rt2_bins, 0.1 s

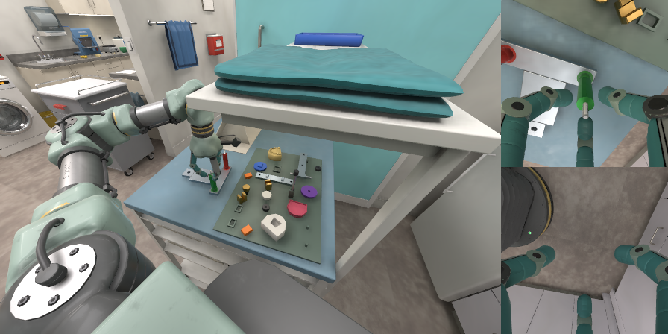R 233 -440 57, 0 0 -100, -3 -100 0, 70, tips 0 -43 147, 38 22 147, -37 21 147. L 367 393 97, 0 0 -100, -36 -93 0, 32, tips 0 25 146, 18 -12 145, -21 -11 146. Base. Head 34 40. Camera 93 48 478, 63 43 -65, 56 -83 0

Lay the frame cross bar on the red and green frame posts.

0 128 128 128 128 128 128 129 128 128 128 128 128 128 128 128 128 135 128 130 129 127 129 145 128 128 128 128 128 128 129 129 129 128 128 128 128 128
